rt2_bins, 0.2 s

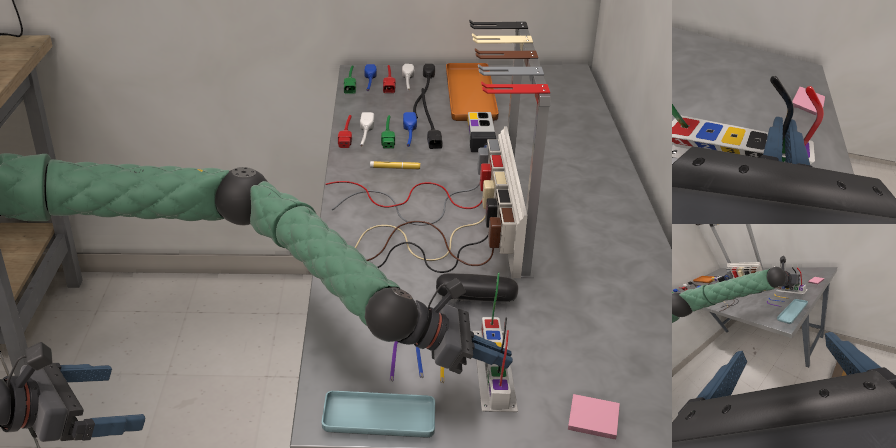R 705 -219 233, 56 72 -41, 80 -60 2, 110. L 1162 208 70, 87 26 -43, 28 -96 0, 6. Base. Camera 1311 -962 1088, -30 79 -54, 94 34 -3

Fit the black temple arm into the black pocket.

0 128 128 128 128 128 128 0 128 128 140 128 128 128 254 128 128 128
